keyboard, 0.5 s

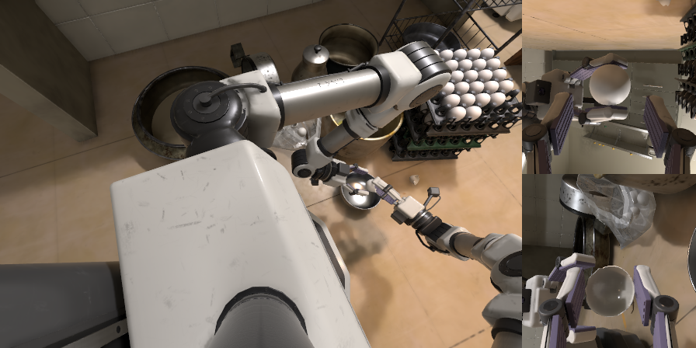R 375 665 217, -56 26 79, 34 94 -6, 43. L 324 651 223, 93 34 -15, 16 0 99, 62. Camera 875, 0 93 36, 100 0 0

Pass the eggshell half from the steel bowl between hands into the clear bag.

R> x1 L> d11 f3 s2 x7
